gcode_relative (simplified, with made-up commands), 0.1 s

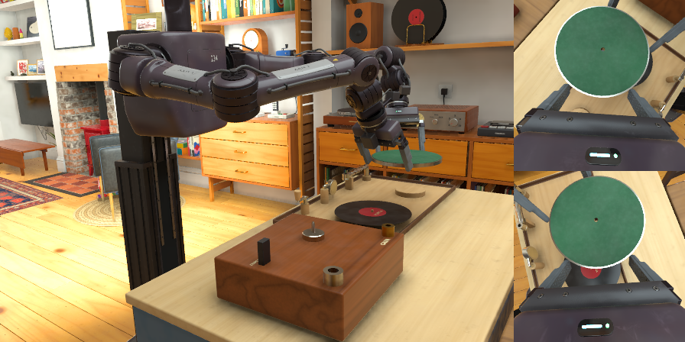R 605 97 929, 18 45 -87, 93 -38 0, 110. L 606 253 930, 18 -45 -87, -93 -37 0, 110. Base. Camera 846 -1049 1202, -46 85 -24, 88 47 -5

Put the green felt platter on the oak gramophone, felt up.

T1 G91 G1 X0.1 Y0.4 Z-0.1
T2 G91 G1 X0.1 Y0.4 Z-0.2
